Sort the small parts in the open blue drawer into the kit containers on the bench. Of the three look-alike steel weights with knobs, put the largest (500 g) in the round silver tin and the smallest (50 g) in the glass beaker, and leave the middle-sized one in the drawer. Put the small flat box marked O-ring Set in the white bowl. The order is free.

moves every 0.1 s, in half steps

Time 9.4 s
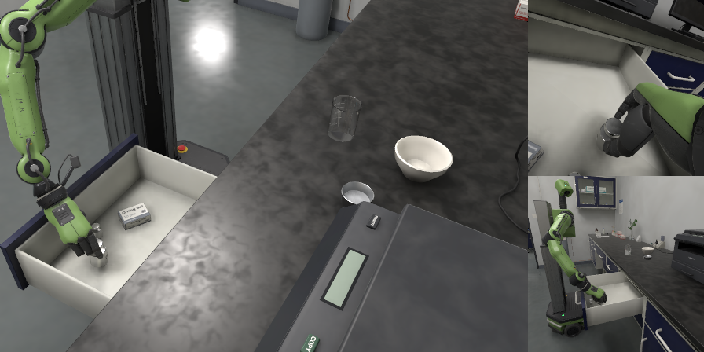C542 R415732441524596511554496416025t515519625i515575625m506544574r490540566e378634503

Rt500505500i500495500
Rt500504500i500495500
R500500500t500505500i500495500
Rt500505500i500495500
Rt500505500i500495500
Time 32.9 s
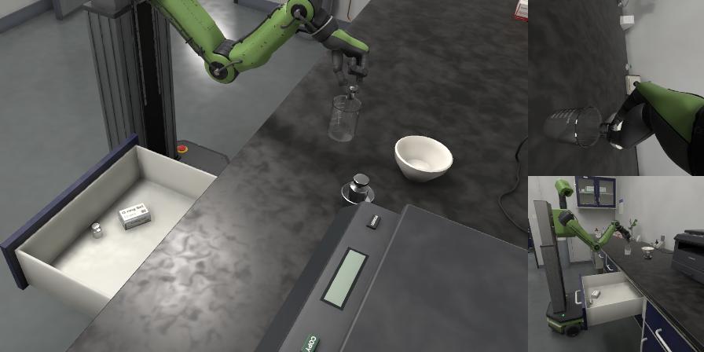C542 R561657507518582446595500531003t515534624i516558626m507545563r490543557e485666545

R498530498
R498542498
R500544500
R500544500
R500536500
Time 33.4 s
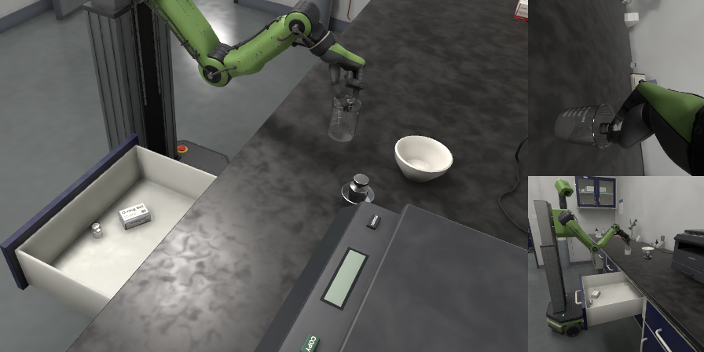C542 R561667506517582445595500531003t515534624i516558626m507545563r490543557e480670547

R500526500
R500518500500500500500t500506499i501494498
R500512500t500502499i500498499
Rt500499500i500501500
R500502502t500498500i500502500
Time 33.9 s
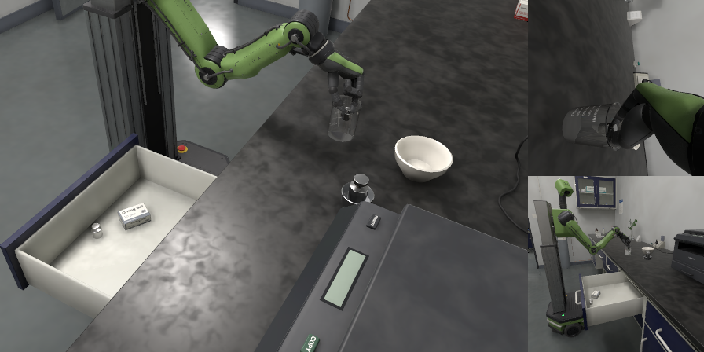C542 R561671506517582445595500531004t515533624i516559626m507545563r490543557e478672548

Rt500497500i499503500
Rt500497500
hold
Ri500502500
R500500500t501498500
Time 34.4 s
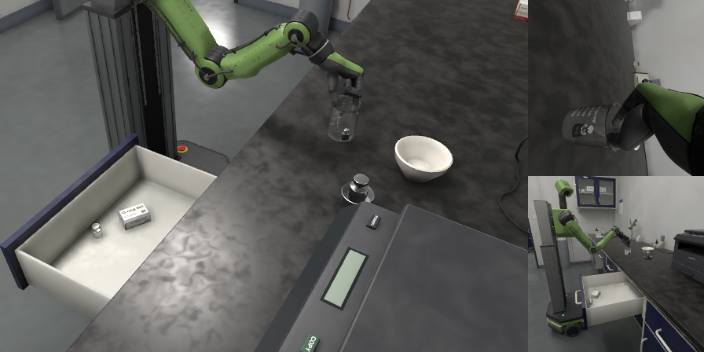C542 R561671506517582445595500531007t515531624i515561625m507545563r490543557e478672548

R500498500
R500486500t501497500
R500468500t500493500i499508500m500499502r500499501
R496448498502502498500t499486500i499514500m500500502r500498504
R486440495504508498500t500481500i500520500m500497505r500499505
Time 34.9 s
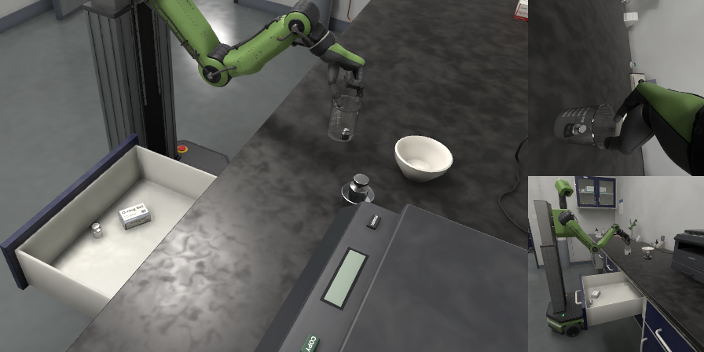C542 R560664506517582446596500530023t515521624i515572626m507545565r490542559e481670547

R471450490510516495500t500477500i500523500m500499507r500499506
R455468485515526491500t500480500i500520500m500499507r500499505
R441486480517532491500m499501505r500499504
R435496478517534491500
R427506478517534491500
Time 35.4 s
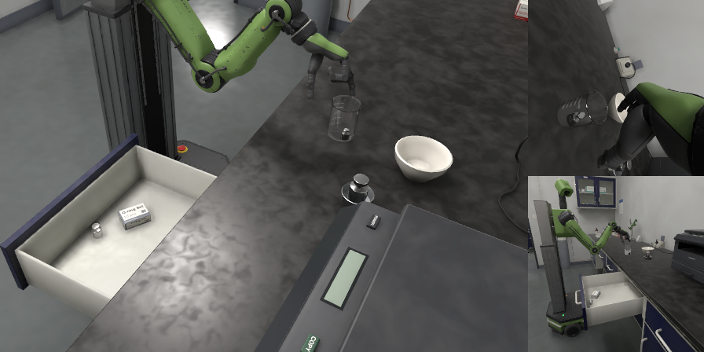C542 R547658502511588454599490505057t515497624i515596626m506543574r490541566e477671541

R423510477515536491500m500500501
R415516475512536493500
R413522475512536495500
R411528475510536495500
R409532477510538495500
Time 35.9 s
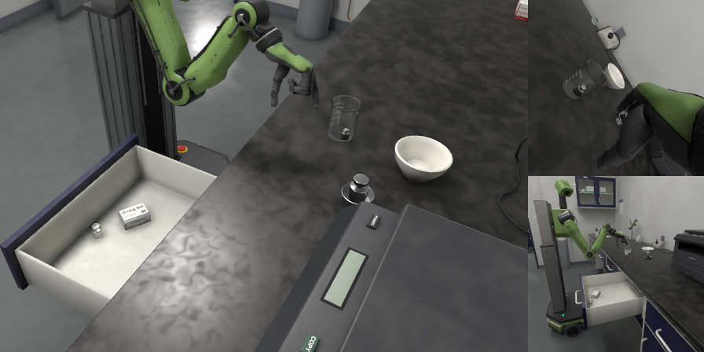C542 R527663497504592460596485475057t515497624i515596626m506543574r490541566e459678533

R409534477508538494500
R409536479508538494500
R409540479508538494500
R407544480508538494500
R407546480506538494500
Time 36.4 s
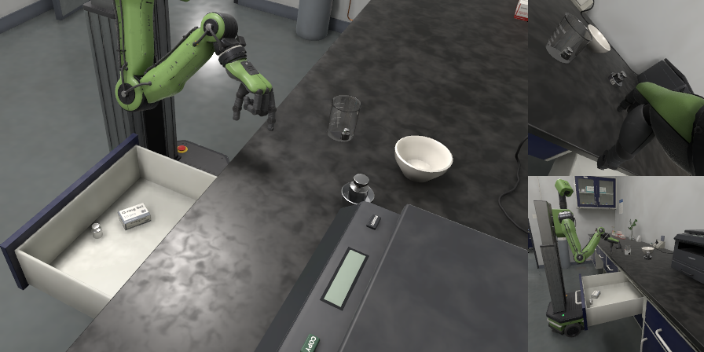C542 R501674491497595468579483441057t515497624i515596626m506543574r490541566e431680525

R407546480506538496500
R407548480506538496500
R409550481506538494500
R411552483506536494500
R415552485506532494500
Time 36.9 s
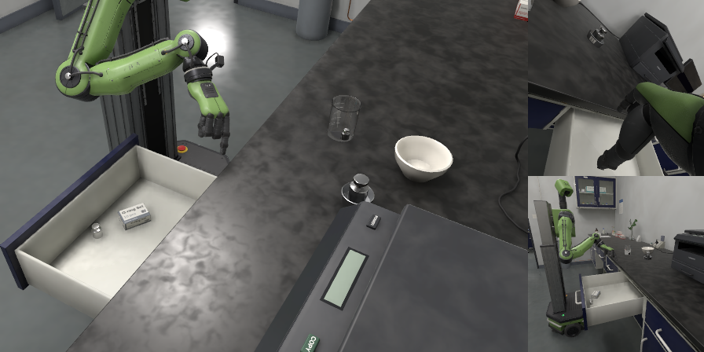C542 R478687486492597476555484418057t515497624i515596626m506543574r490541566e399667515

R419552487506532494500
R421550487506532494500
R421550487506532492500
R421552487506532492500
R421554485507534490500
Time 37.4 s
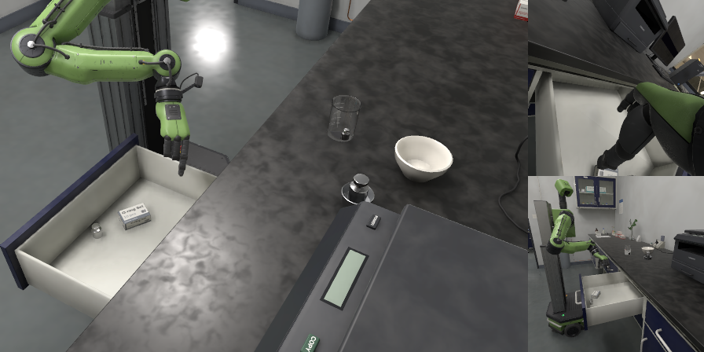C542 R457700483492598483529486405057t515497624i515596626m506543574r490541566e381645507

R421556485507536490500
R419558485507536488500
R419560487507536486500
R423560485507536486500
R431558486507536486500
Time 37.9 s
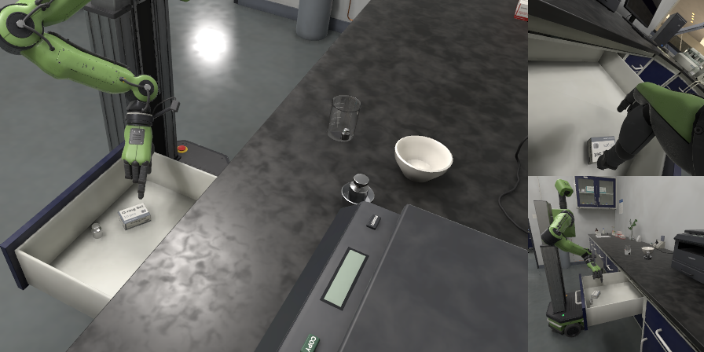C542 R439714479498600490500490400057t515497624i515596626m506543574r490541566e377629502

R447548485503534488500
R465536486498532494500
R483526489498528498500
R494522496498522500500
R500516498498518500500
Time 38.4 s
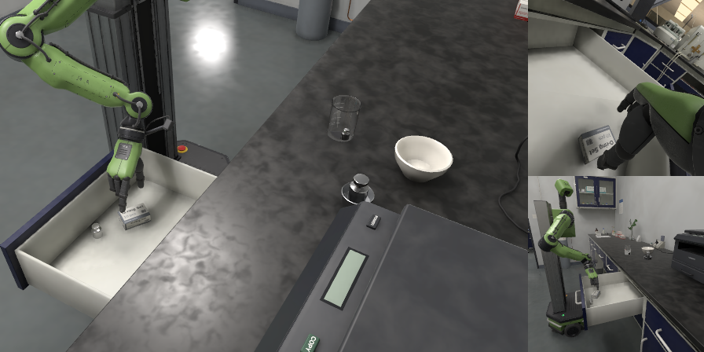C542 R431724476502600491472492404057t515497624i515596626m506543574r490541566e373640511

R502510500500514500500
R500504500500508500500
hold
hold
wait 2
R498504496498506500500
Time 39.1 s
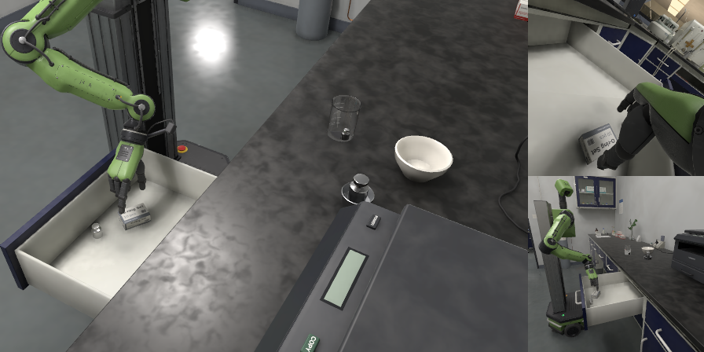C542 R431725476501600490467491406057t515497624i515596626m506543574r490541566e373644514

R496506492498514500500
R496510492498522500500
R496514492498526500500
R498518494498532500500
R500522498500536500500
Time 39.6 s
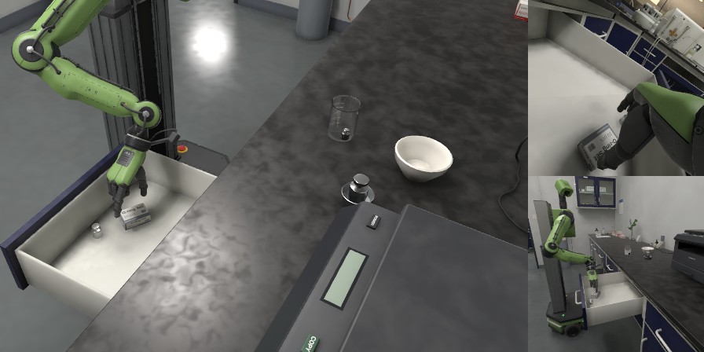C542 R430728474499599489449490415057t515497624i515596626m506543574r490541566e377653518

R504526506502536500500
R507526510502536500500
R508524508502534500500
R504522504502530500500
R502522502500526500500
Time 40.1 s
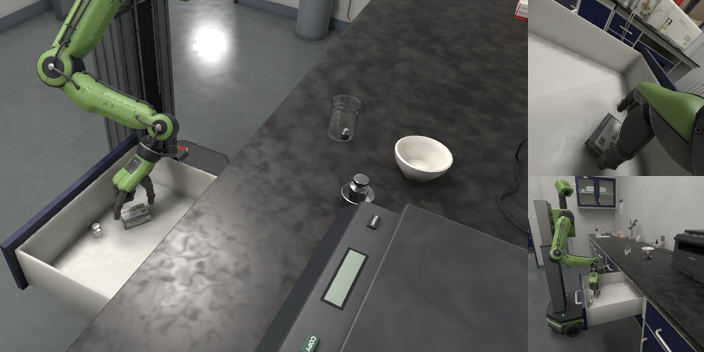C542 R431735476496600491426491434057t515497624i515596626m506543574r490541566e387666524

R500520500500522500500
R500518500500518500500
R500516500500516500500t500504500i500498500
R500512500500512500500t500505500i500497500
R500508500500508500500t500505500
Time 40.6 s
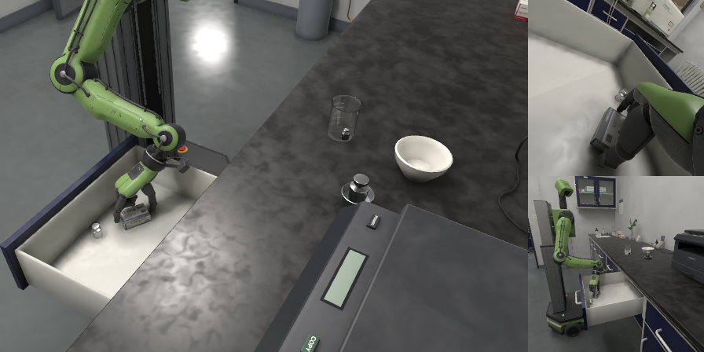C542 R431739476495600492416491446055t515499624i515594626m506543574r490541566e392671526

R500506500500504500500t500505500i501497500
R500502500500502500500t499505500i500497500
Rt500505500
Rt500504500i500497500
Rt500504500
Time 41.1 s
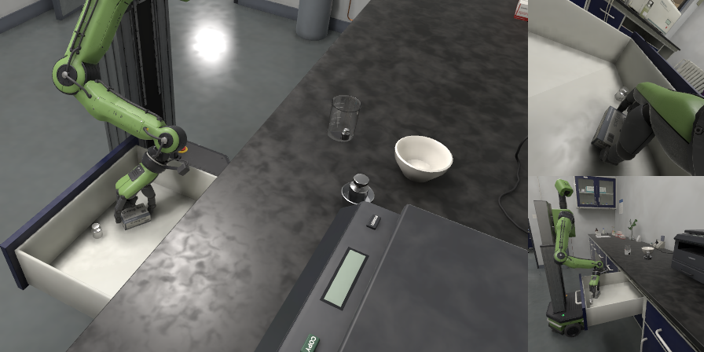C542 R431740476495600492415491449045t515507624i515590626m506543574r490541566e393671526

Rt500503500i500498500
Rt501512500i501490501m500500498r500500498
Rt501520499i501482500m500500497r500500497
Rt501521498i501479499m500500497
R500494500500494500500t501521498i501478499m500500497r500500497
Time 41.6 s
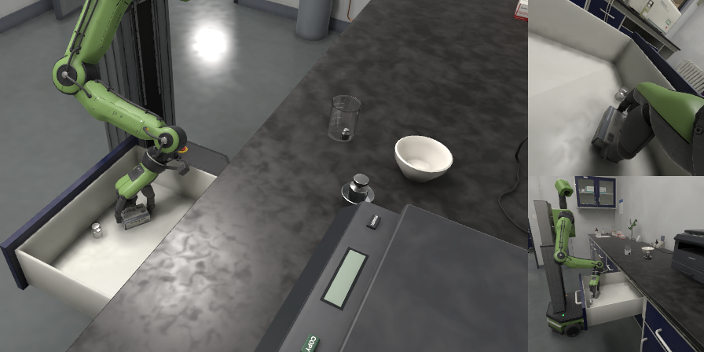C542 R431740476495600492415491448041t515510625i515588626m506543571r490541563e393671526

R500486500500486500500m500500497r500500497
R500480500500478500500t501521497m500500497
R500474500500474500500m500500497r500500497
R502470500500470500500
R506464502500464500500m500500497r500501497
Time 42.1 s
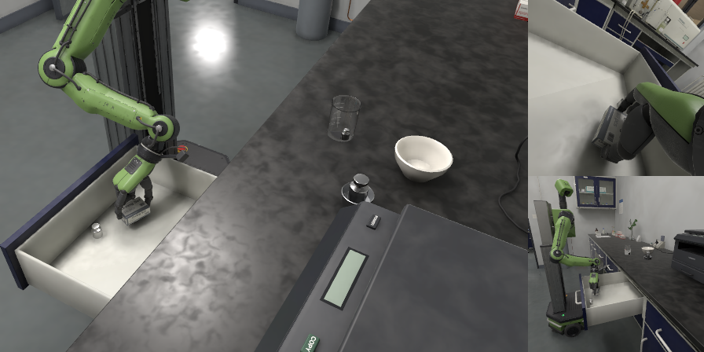C542 R431734476497600491428491431041t515510624i515588626m506543567r490541559e386666524

R516450507498462500500
R527436512498462500500m501500497r500501498
R545422511496466500500
R558412509494470498500
R568408508492472498500m500501499r500501499
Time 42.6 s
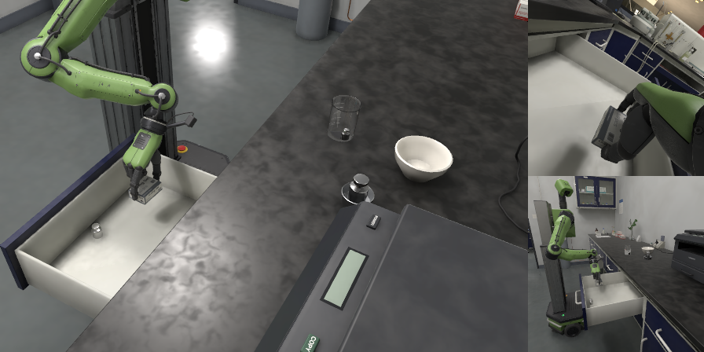C542 R441715478501599487453489413041t515510624i515588626m507544564r490542556e381656517

R572408510492472498500
R574412508494470496500
R576416509494470496500
R580418505494470494500
R584422503494472492500
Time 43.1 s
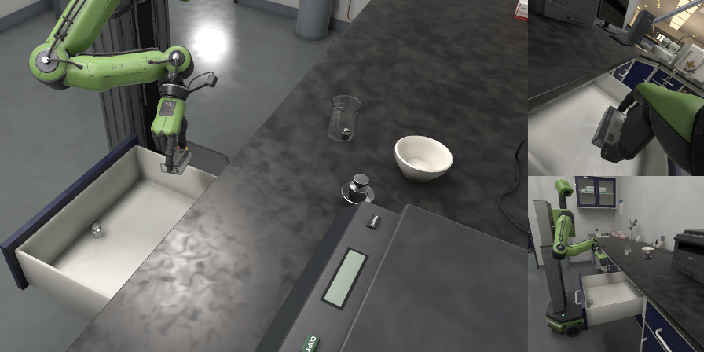C542 R461692480509598482477485404042t515510624i515588626m507544563r490543556e388656511

R586426501494472492500
R590430497494474492500
R593434493496474492500
R597440492496474492500
R601444490498476492500
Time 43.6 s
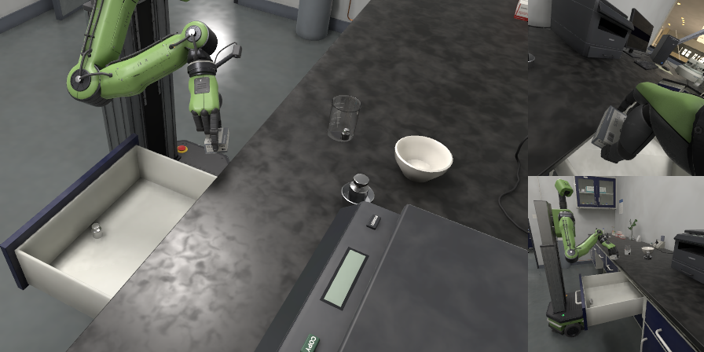C542 R486675479520596483498483402042t515510624i515588626m507544563r490543556e407666510

R603448490500476492500
R605454488502476494500
R605458488502476494500
R607458486504478494500
R607460486504478496500
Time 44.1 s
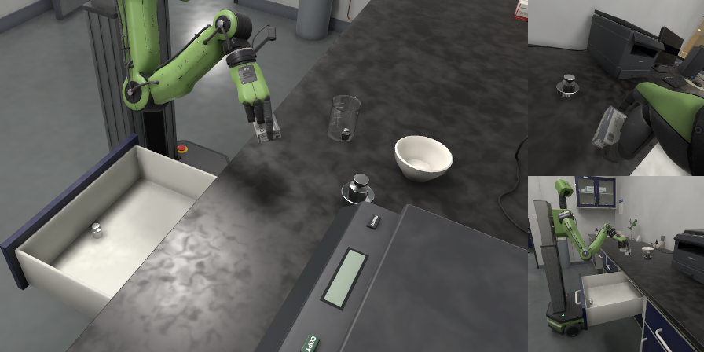C542 R513664476527596491518486403042t515510624i515588626m507544563r490543556e438672513

R609462486504478496500
R609464488502478496500
R609466488502478496500
R609468488502478496500
R611468489502480498500
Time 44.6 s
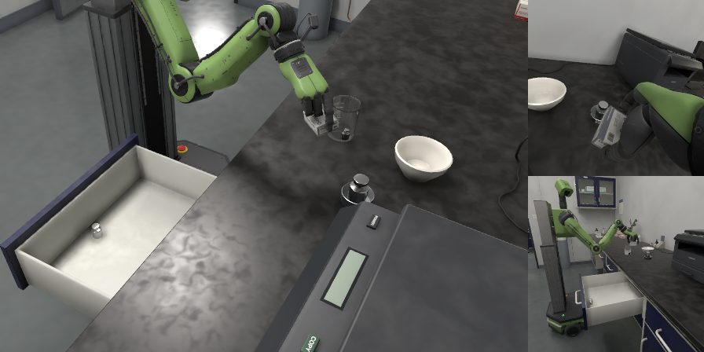C542 R539656474530595499535488407042t515510624i515588626m507544563r490543556e466664516

R611470491504480498500
R611470491502482498500
R611470491502482498500
R611470493502482498500
R611472495502484498500
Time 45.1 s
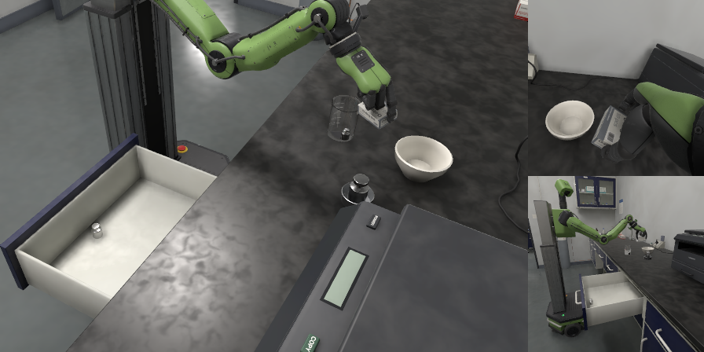C542 R571647473529595508552491415042t515510624i515588626m507544563r490543556e488647518

R604474496500486496500
R596474498500488496500
R586476499498490496500
R576478501498490494500
R562484502496492492500
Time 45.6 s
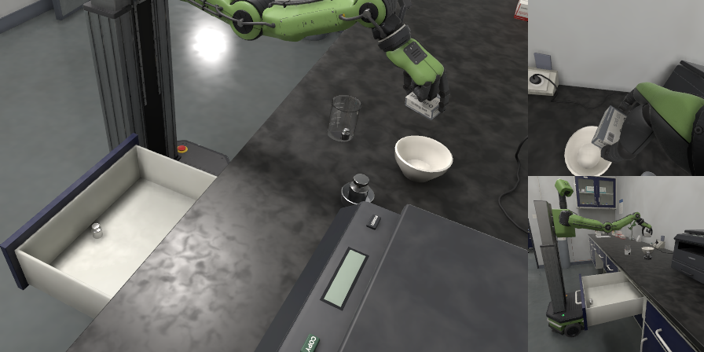C542 R592640473530595511561490421042t515510624i515588626m507544563r490543556e501622520

R550486501495496490500
R536490500495498490500
R528494500496498492500
R516498499
hold
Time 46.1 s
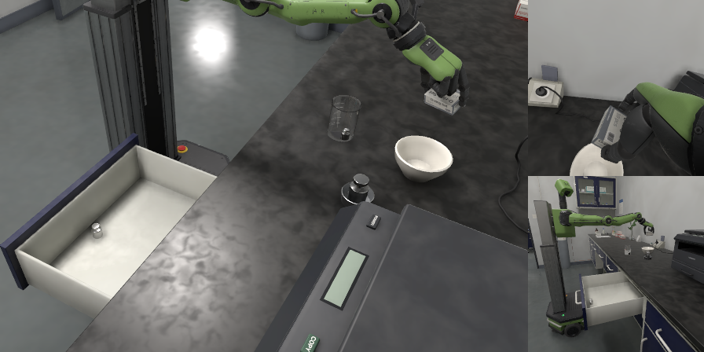C542 R602638474536593509563483424042t515510624i515588626m507544563r490543556e504608521

hold
R498500498500500498500
hold
hold
R500500500500500500500
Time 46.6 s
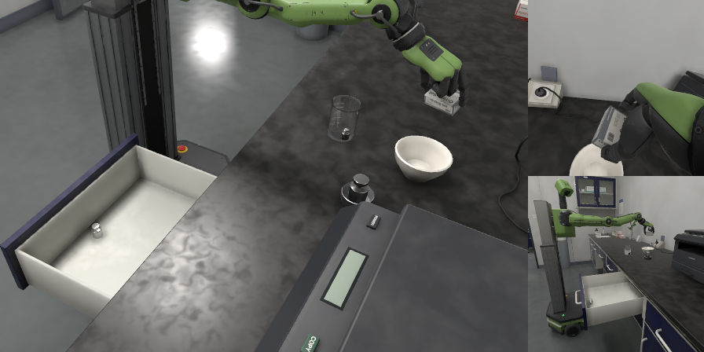C542 R602638474537593509562483424042t515510624i515588626m507544563r490543556e504610521

R500508500e498510502
R500522500e498524500
R500540500e500542500
R500550500e500550500
R500560500e500558500
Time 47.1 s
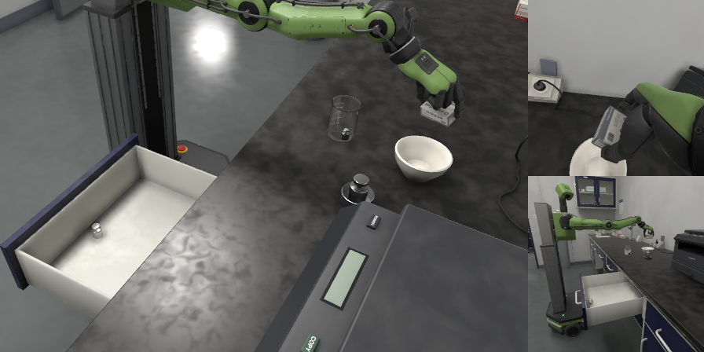C542 R602647474537593509562483424042t515510624i515588626m507544563r490543556e504617521

R500554500e500554500
R500550500e500550500
R500546500e500548500
R500546502e500548500
R500542502e500544500
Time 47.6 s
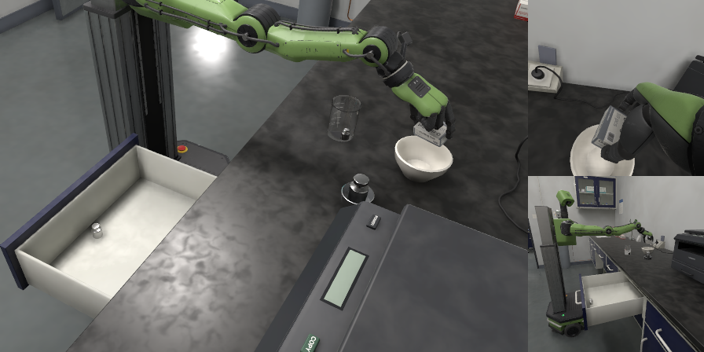C542 R602660474537593509562483424042t515510624i515588626m507544563r490543556e503630521

R500532500e500534500
R500516500e500520500
hold
hold
hold
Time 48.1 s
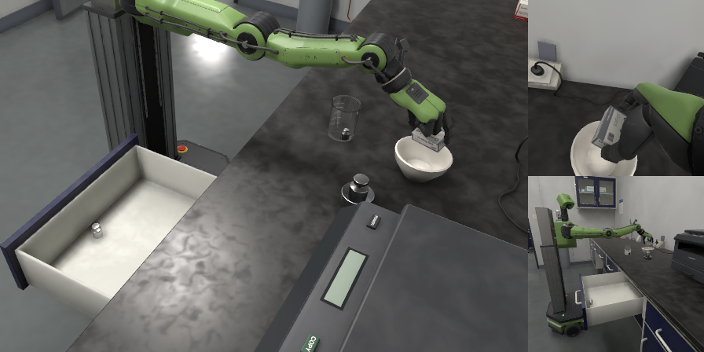C542 R602663474537593509562483424042t515510624i515588626m507544563r490543556e504635521

hold
R500514500
R500522500
R500528502
R500522500
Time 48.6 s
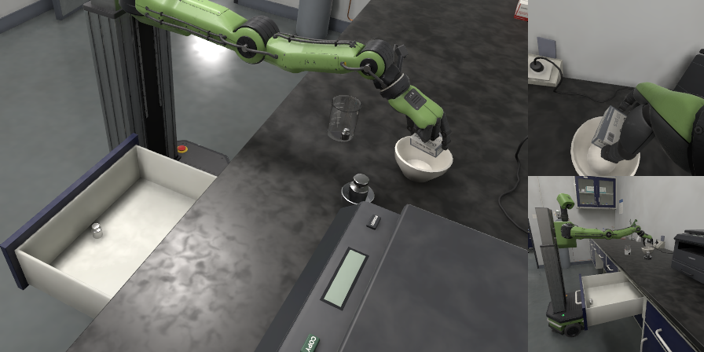C542 R601667474537593509562483424042t515510624i515588626m507544563r490543556e503637522

R500516502
hold
hold
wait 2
R500510498
R502520498
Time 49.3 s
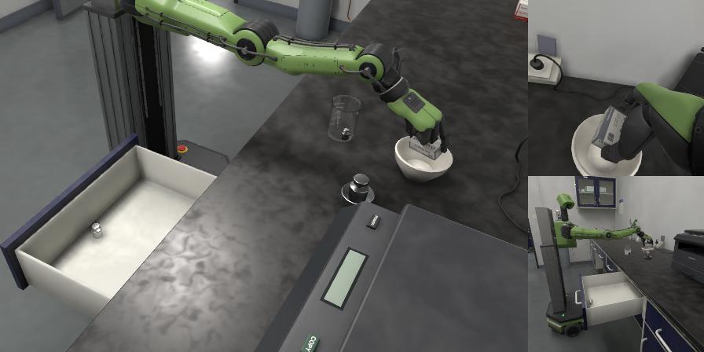C542 R602669474537593509562483424042t515510624i515588626m507544563r490543556e503639522

R502530498
R502530500
R500528500
R500520500
R498512500
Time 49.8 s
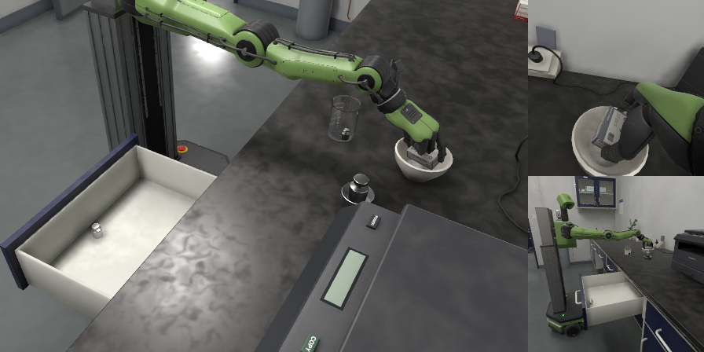C542 R602676474537593509562483424042t515510624i515588626m507544563r490543556e503640522

hold
hold
hold
hold
hold
R502498500
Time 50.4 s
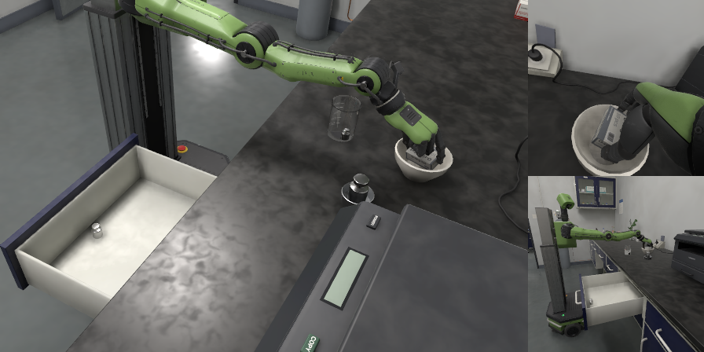C542 R602676474537593509562483424042t515510624i515588626m507544563r490543556e503641522

hold
hold
hold
hold
R498502502
R498504502
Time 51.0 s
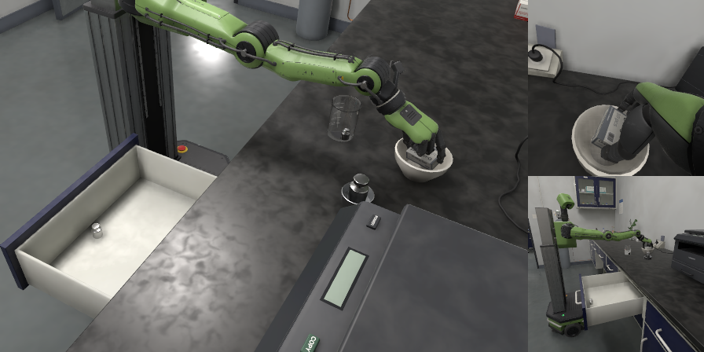C542 R602676474537593509562483424042t515510624i515588626m507544563r490543556e503640522

R498508502
R500506500
R500506502
R500506500
R500506500
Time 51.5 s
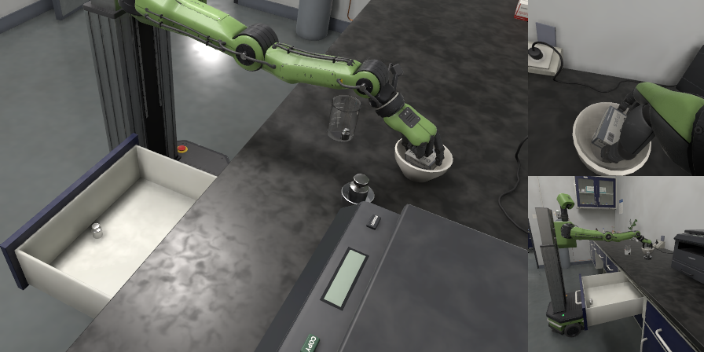C542 R602678474537593509562483424042t515510624i515588626m507544563r490543556e503642522

R500506500
R500506500
R500508500
R500508500
R500508500
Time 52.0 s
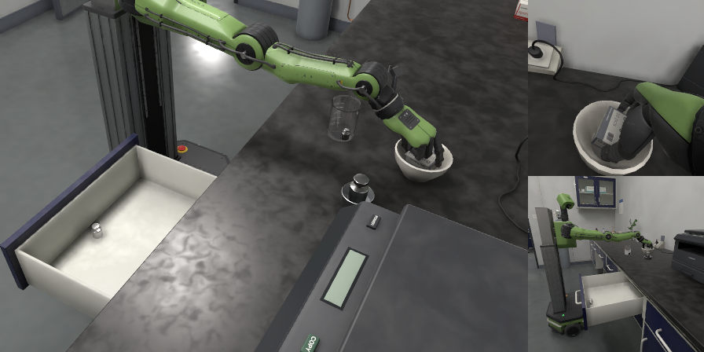C542 R602679474537592509562482424041t515510624i515588626m507544563r490543556e503642522

R498510500
R498512500
R498514500
R500498500
hold
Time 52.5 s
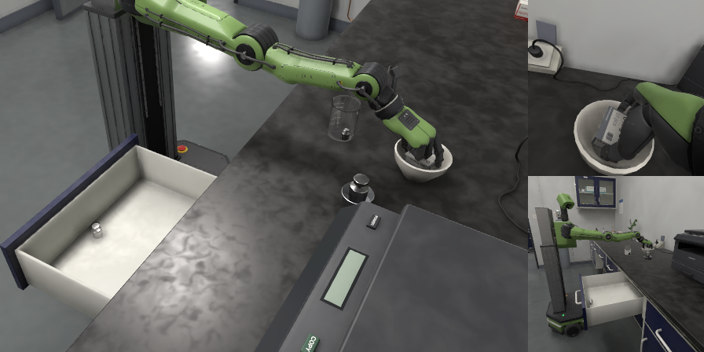C542 R602679474537593509563483424041t516510624i515588626m507544563r490543556e503642522

hold
R500502500
hold
hold
Rt500513499i501487500
Rt500502500i500498500
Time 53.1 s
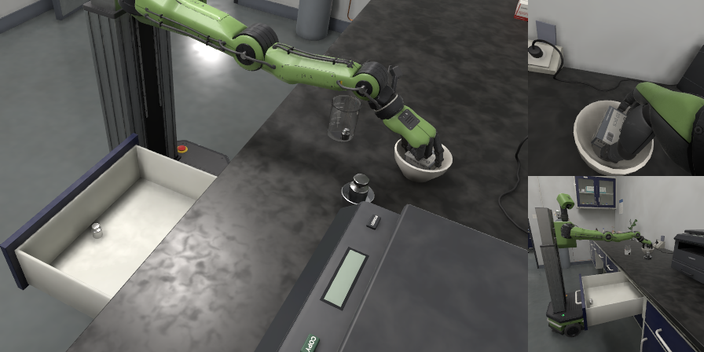C542 R602679474537593509562483424042t516510624i515588626m507544563r490543556e503642522

Rt500499500i500501500
Rt500498500i500502500
R498500500
hold
R500500498t499499500
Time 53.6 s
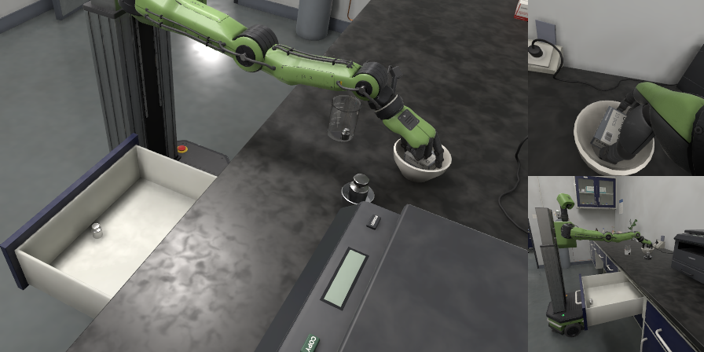C542 R602680474537593509562483424045t517507625i515591626m507544563r490543556e503643522

hold
Ri500499500
Rt498500499
hold
R500494500
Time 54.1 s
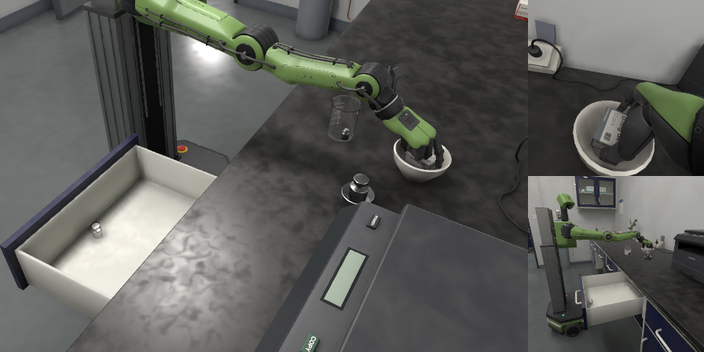C542 R602680474537593509562483424045t516507624i515590626m507544563r490543556e503642522

R500480500t498500500
R500464500t498492500i500504500m500499502r500499502
R500446502t499490500i500506500m500499506r500499505
R498436504t500493500r500498508
R490430507500500502500t501498500i500500499m500500506r500498506
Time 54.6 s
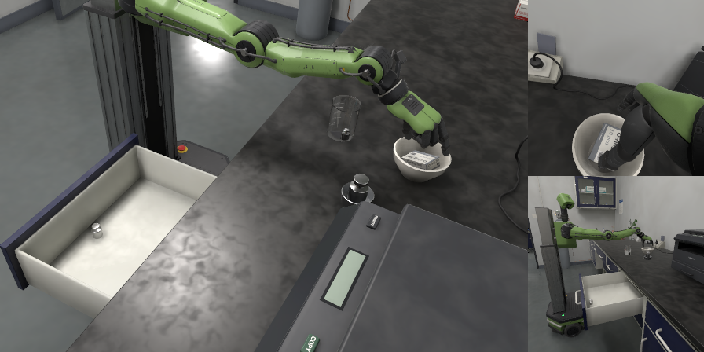C542 R601668474537593509562483424057t514498624i515596626m507543569r490541562e503640522

R477436513502500502500t501501500m499500506r500499505
R467448518
R461460524r500500502
R456468525500500500500
R456474525
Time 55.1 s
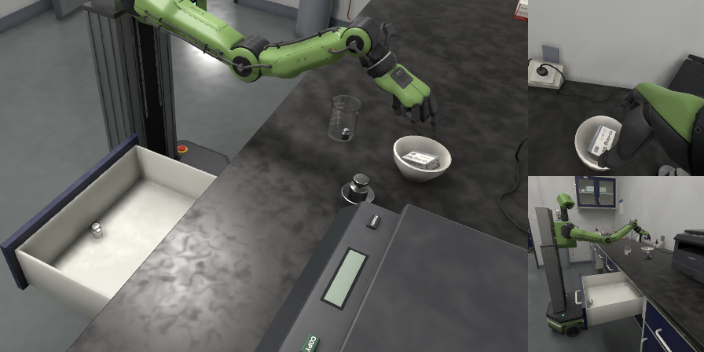C542 R592656479536593509562483423055t515499624i515594625m506543574r490540566e501650522

R459478524500502500500
R465482520
R473486516
R481490513
R489494509
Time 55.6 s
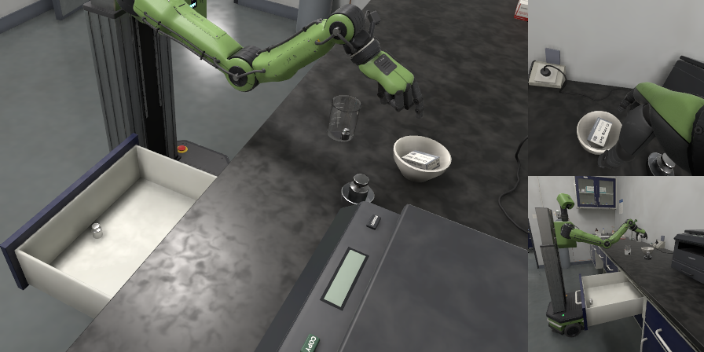C542 R584652483537593509561483423055t515499624i515594625m506543574r490540566e499657523

hold
hold
R502500500
hold
hold
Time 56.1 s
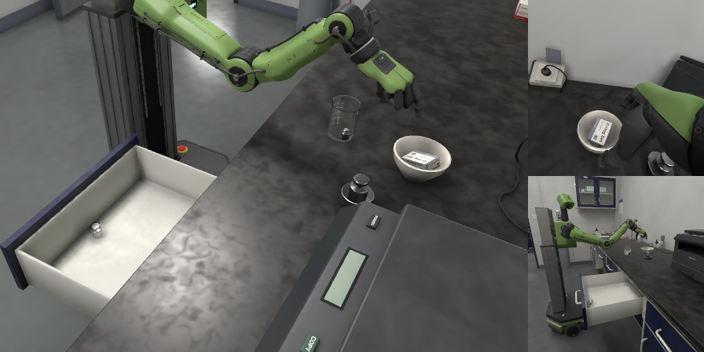C542 R584652483536593509561483423055t515499624i515594625m506543574r490540566e499658523

hold
hold
hold
hold
hold
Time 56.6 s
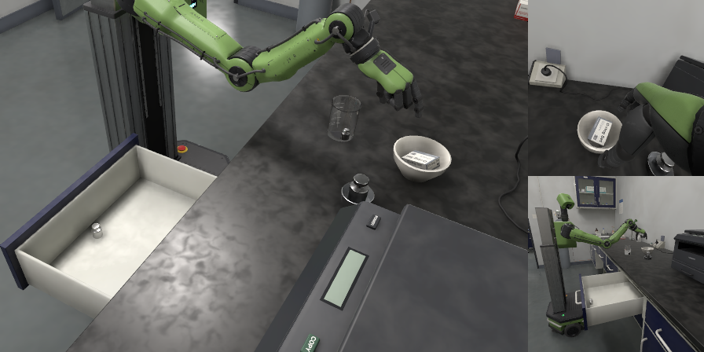C542 R584652483536593509561483423055t515499624i515594625m506543574r490540566e499658523

done
